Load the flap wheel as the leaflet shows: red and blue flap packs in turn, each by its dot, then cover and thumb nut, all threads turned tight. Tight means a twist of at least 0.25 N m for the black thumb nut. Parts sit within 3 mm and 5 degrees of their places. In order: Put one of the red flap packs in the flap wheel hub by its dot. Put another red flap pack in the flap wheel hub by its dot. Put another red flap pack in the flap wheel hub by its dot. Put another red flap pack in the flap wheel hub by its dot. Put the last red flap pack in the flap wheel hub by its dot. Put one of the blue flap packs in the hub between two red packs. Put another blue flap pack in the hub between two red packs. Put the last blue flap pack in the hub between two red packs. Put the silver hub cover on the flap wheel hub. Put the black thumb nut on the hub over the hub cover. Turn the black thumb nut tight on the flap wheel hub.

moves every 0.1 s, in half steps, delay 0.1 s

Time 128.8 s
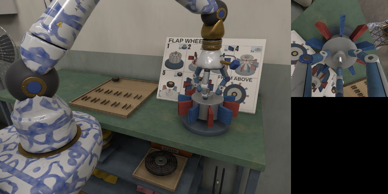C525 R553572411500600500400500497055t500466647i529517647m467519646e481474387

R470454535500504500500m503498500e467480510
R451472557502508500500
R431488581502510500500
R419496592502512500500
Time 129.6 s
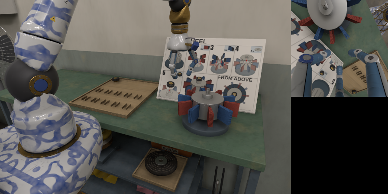C525 R528564440501600501401500510052t500466647i529517647m471517646e465468396

R414500601504512500500
R414500601504512500500e466508538
R414500601502512502500
R412500603502512502500
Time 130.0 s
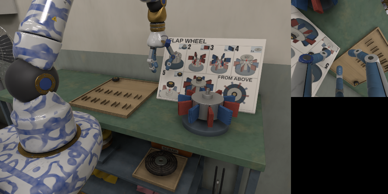C525 R509564461501600502402501519052t500466647i529517647m471517646e458469403

R414498601504512500500
R415500599504512500500
R412504601504512502500
R414512603504512502500
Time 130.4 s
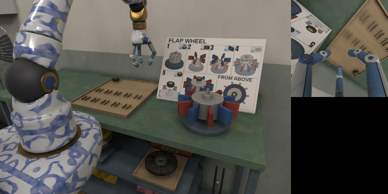C525 R490564482501600503404500528052t500466647i529517647m471517646e453474413

R414530601504512500500
R414550601504512500500
R414570603504512500500e465576577
R414582603504512500500
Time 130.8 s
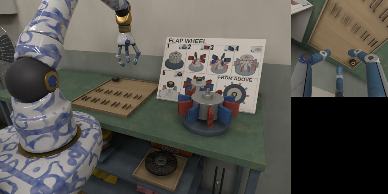C525 R472572503500600504407499537052t500466647i529517647m471517646e447487428

R419584596504510500500
R430574583504510500500
R451554561504508500500
R470534539
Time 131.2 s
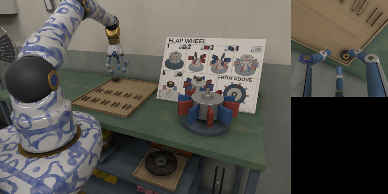C525 R455589522501600504410499544052t500466647i529517647m471517646e441508441

R488516519
hold
hold
hold
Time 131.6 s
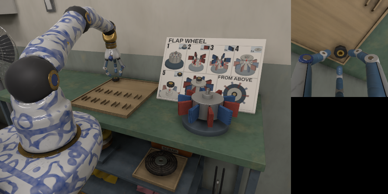C525 R453592525501600505410499544052t500466647i529517647m471517646e441511442

hold
hold
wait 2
R502500500
hold
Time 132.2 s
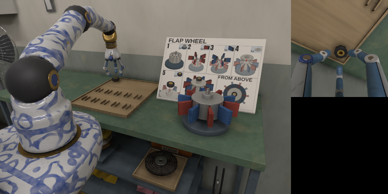C525 R453592525501600505410498544052t500466647i529517647m471517646e441511442

hold
hold
R498504500
R496510498
R496524498
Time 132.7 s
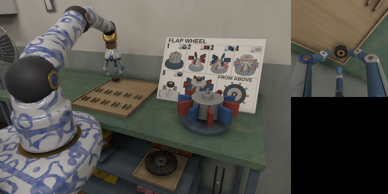C525 R453593525501600505410498544052t500466647i529517647m471517646e441511442

R498532498t500504500i498499500m502499500
R498532500t500506500i496497500m504498500
R500526500t500506500
R500516500t500506500i496497500m504498500
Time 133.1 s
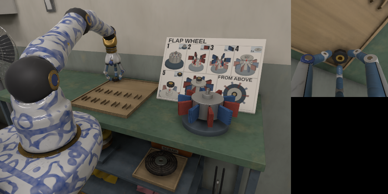C525 R452599525501600505410498544044t500471647i526515647m473515646e441514443

Rt500506500i495498500m504498500
R500500500t500506500i499500500m504498500
R500500500t500500499m501499500
Rt500505497i494496497m505497498
Rt500509496i488492495m509494496
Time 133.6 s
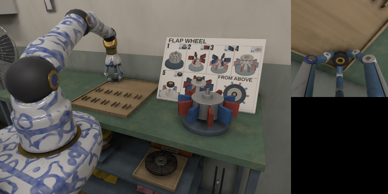C525 R452600525501600505410498544038t500475647i525515647m476514647e441514443

Rm509494496
R500496500
R502482498
R505464492
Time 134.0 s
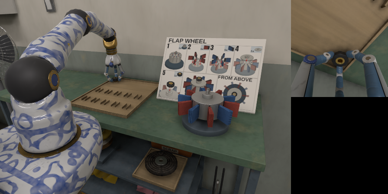C525 R453599525501600505410498544037t500476646i524514646m477514646e441513443

R521436474500498500500
R539410454500494500500
R560394428498488500500t500510497i488492496m511494496
R577390408498486500500t500511496i487491495m513493495
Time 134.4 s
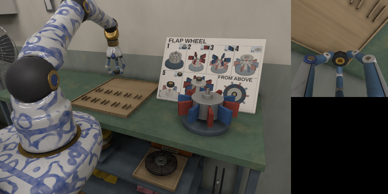C525 R460582516501600506409498540036t500476646i524514646m477514646e443496435

R586400397498484500500i486491494e527396420
R591414391498484500500e527414420
R590444393496484500500e530434427
R592470394496484500500m512492495e531450435
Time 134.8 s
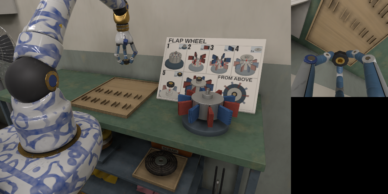C525 R479565495500600506405498530036t500476646i524514646m477514646e449477418

R592488394496484500500
R592496394498484500500
R592500394498482500500
R590500395498482500500
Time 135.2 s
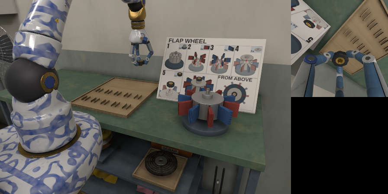C525 R498563473499600506402498518036t500476647i524514646m477514646e456470405

R588500397496484500500
R590500395496484500500
R590500397498484500500
R590500395498484500500
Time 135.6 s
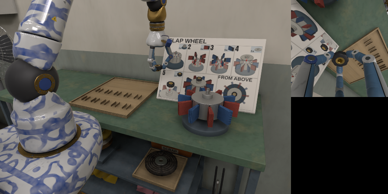C525 R517563452498600505400498506036t500476647i524514646m477514646e463467397

R588498397498484500500
R588498397498484500500
R590498395498484500500e537510476
R590500397498484498500
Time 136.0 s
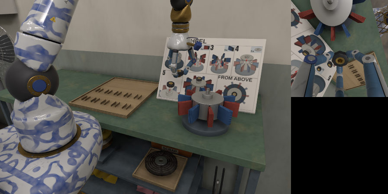C525 R536563430497600505400497494036t500476647i524514646m477514646e471468390

R583500405498486498500
R574498414500488500500
R555498436500490500500e538514470
R534500462498494498500e528508469
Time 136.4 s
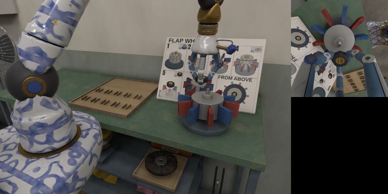C525 R552563413496600505401497484036t500476647i524514646m477514646e480472385

R516500482
hold
hold
R500498500
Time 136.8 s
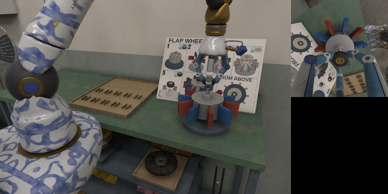C525 R554563410498600504401498483036t500476647i524514646m477514646e482472382

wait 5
R498500500
hold
R498500500
hold
hold
R502504502
R502510504e509504495
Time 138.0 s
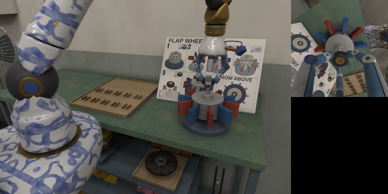C525 R554564410498600504401498484036t500476647i524514646m477514646e482472382

R502512504e509504491
R500512502e507502491
R500512502e507502493
R500512500e507502493
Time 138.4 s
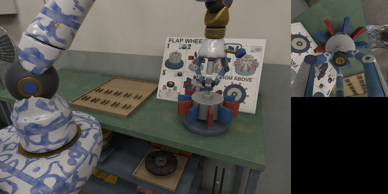C525 R554566411497600504401498484036t500476647i524514646m477514646e484473381

R500508500e505504492
R500508500e505504492
hold
hold
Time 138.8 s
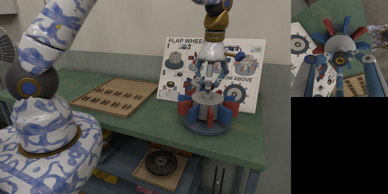C525 R554568411497600504401498484036t500476647i524513646m477514646e485474379

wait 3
R500504502t500512495i484491493m514492494
R500508502500502500500
R500508502500514500500
R498506500502532500500
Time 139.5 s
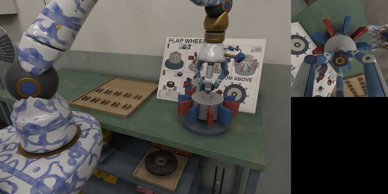C525 R554569411498600504401498485036t500476646i524514646m478514646e485474380

R498502502502564500500
R498502502502590500500
R498502502502606500500
R498502502502612500500i482493493m511491494
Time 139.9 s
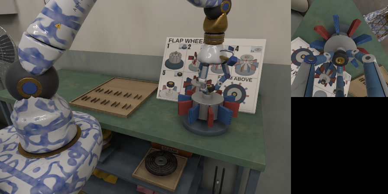C525 R554570411500600505406498535036t500475647i525512646m479514646e483473382

R498502502502614500500
R498502504502616500500
R498502504502616500500
R498502504502614500500
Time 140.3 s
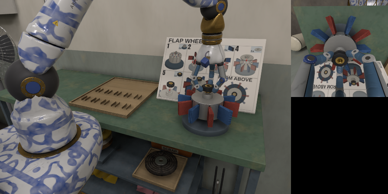C525 R554570410504600503463498593036t500475647i524512646m478513645e479472387

R498502504502614500500e486504537
R500502504502616500500
R499502506502614500500
R500502504502614500500
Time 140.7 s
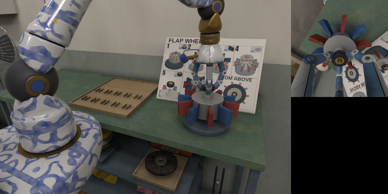C525 R554570411505600499543499590036t500475647i523512646m477512646e477474394

R500502504502616500500
R502502504502616498500
R502502504502614498500
R502502504502616500500
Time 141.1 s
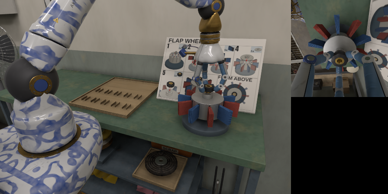C525 R553570411503600496595498530036t500475646i522513646m476512646e476476401

R502502502502616500500i486492494m515493494e500526538
R502502502502616500500
R502502502500614500500
R502502500500616500500
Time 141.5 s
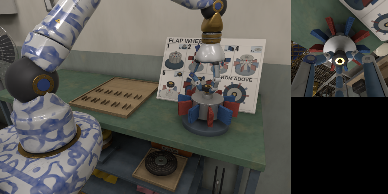C525 R553570411499600496586499449036t500476646i523514646m476513646e477482407

R502502500500616500500i485491493
R502502500502616500500i485490493
R502502500502614500500
R500502500500614500500m514491494
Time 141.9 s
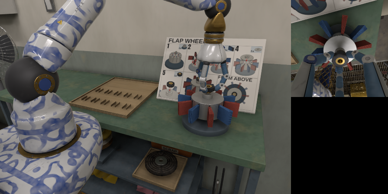C525 R554570411495600498521499402036t500476646i523514646m477514646e478486412

R500502500500616500500
R500502498500614500500t500509497i488493495m510493496e497522526
R500502498502610500500t500503499i495498499m503498499
R498502500502602500500t500499500i500501500m499500500
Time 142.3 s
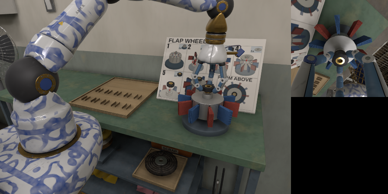C525 R554570411495600501442498418036t500476646i524513646m477514646e477490416

R498502500500578500500i500501500m498501500
R498502500500552502500t500499500i500501500m498501500
R500502500500526500500t500498500i501502500m497501500
R500500498500508500500t500494499i503503499m495503500
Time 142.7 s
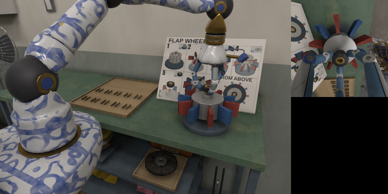C525 R554570411496600504410498457041t500473647i527514647m476515646e477491418

Rt500493499i504503499m496502500
Rt500495500i502502500m498501501
R500500500500496500500m499500501
R500500500500484500500
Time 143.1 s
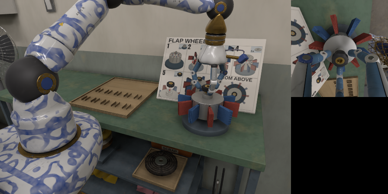C525 R554570411496600504409498458051t500466646i530517646m472517646e477491418

R500500500500466498500i500499500
R500500500502434496500
R500498500502408496500e500484484
R500498498500392496500
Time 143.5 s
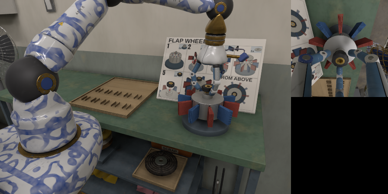C525 R554570411497600504430500429051t500466646i530517647m471517647e477489416

R500498500501386494500i499500500
R500500500503382494500
R500500500502384496500
R500498500500384496500e502482478
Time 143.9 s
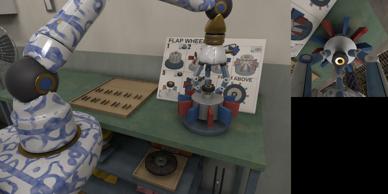C525 R554570411497600503505503400051t500466646i529517647m471517647e477484410

R500498500500384496500
R500500500500384496500
R500498500500384496500
R500498500500384496500
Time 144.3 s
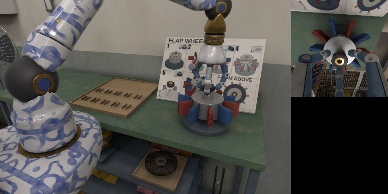C525 R554570411498600502578503438051t500466646i529517647m471517647e478480405

R500498500500382496500
R500500500500382498500
R500500500500384498500
R500498500500384498500e504492480
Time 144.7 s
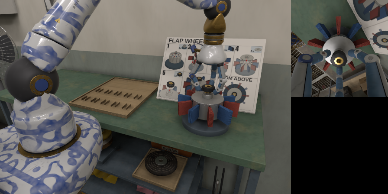C525 R554570411498600502598502518051t500466646i529517647m471517647e479477398

R500498500498384498500
R500500500498384498500
R500500500498384498500
R500498500498384498500
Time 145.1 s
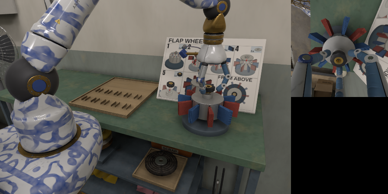C525 R554570411499600501551500586051t500466646i529517647m471517647e480475394

R500498500498384498500
R500498500498384498500
R500500500498384498500t500502500i498499500m502498500
R500500502498388500500t500504500i496498500m504497500
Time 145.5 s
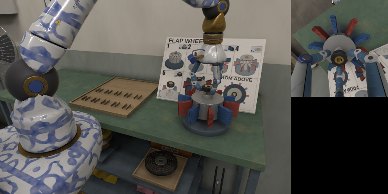C525 R554570411500600501469499595051t500466646i529517647m471517647e482474388

R500500500498396500500t500504500i496498500m504498500
R500498500498420500500t500504500i496497500m505498500
R500498500498450500500t500504500i496497500m505498500
R500500500500490500500t500504500i500499500m504497500
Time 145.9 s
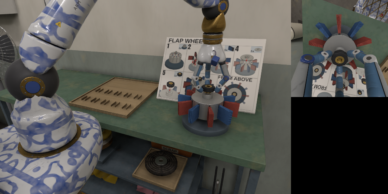C525 R554570411500600500417500556041t500471646i525515647m476514647e483474385

R500500500502526500500t500499500m504497500
R500500500502566498500t500501500i497498499m501499500
R500500500502594500500t500506498i490495497m507496497
R500500498502610500500t500511496i485493494m511493494e491506529
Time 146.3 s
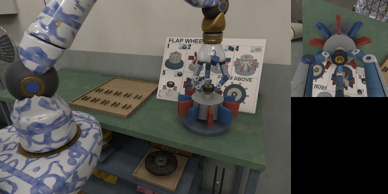C525 R554570411500600500436500577039t500471647i525514647m478513647e482474387

R500500500502614500500t500514495i484492493m515490492
R500500500500618500500m514490493
R500500500502618500500
R500500502502618500500
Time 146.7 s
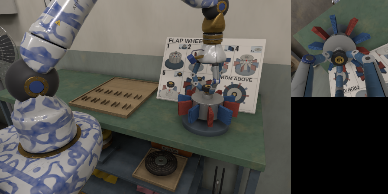C525 R554570411500600500513500599036t500473646i523513646m480512646e480475393

R498500502502616500500
R498500502502616500500
R498500502502616500500
R500500502502616500500
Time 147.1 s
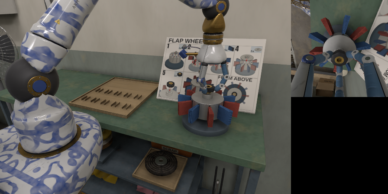C525 R554570411500600500583500556036t500473646i523514646m479512646e479477398

R500500504502618500500e492512533
R500500504502618500500
R500500504502616498500
R500500504502616498500i487492494
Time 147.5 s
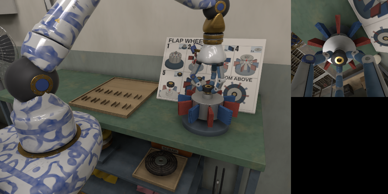C525 R554570410499600500596500474036t500473646i522514646m478512646e477479404

R502500504502616500500
R502500504502618500500e494522532
R502500504502618498500
R502500502502616498500i488490494m515489492
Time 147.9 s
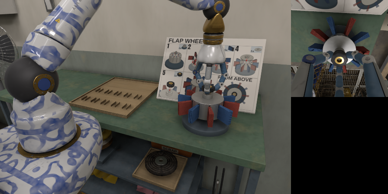C525 R554570411499600500544500410036t500474646i522514646m478513647e476483410

R502500502502616500500
R504500502500616500500
R504500502500616500500t500509497i491493496m511492495e496528532
R504500500500614500500t500503499i497497499m504497499
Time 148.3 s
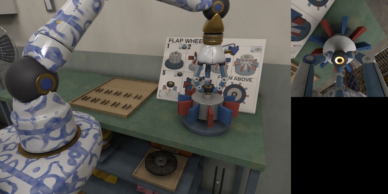C525 R554570411499600500462500408036t500474646i522515646m478513646e475488416

R504500500500606500500t500499500i501500500m499500500
R502500500500580498500t500498500i501500500m499500500
R502502500500552498500t500498500i501501500m498499500
R500500500500526500500t500497500i501501499m499499499
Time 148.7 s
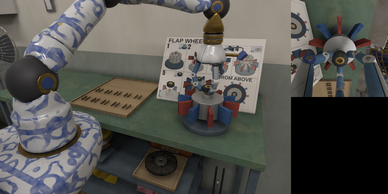C525 R554570411500600500413500451040t500472646i525515647m476515647e474491420

Rt500495500i503503499m495502499
Ri504502499m494502499
Rt500497500i503501500m495502500
R500500498500496500500m498501500
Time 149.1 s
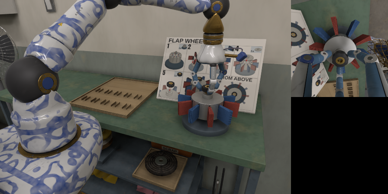C525 R554570411500600500409500458049t500468646i528517646m471516646e475492420

R500500500500484500500
R500500500500466500500
R500500500500434500500e501490490
R500500500500406500500
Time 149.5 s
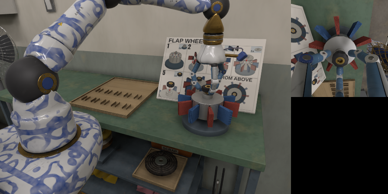C525 R554570411500600500418500442051t500467646i529517646m470517646e475490418

R500500500498390500500
R500498498498384500500
R498498500500382500500
R500498500500382500500
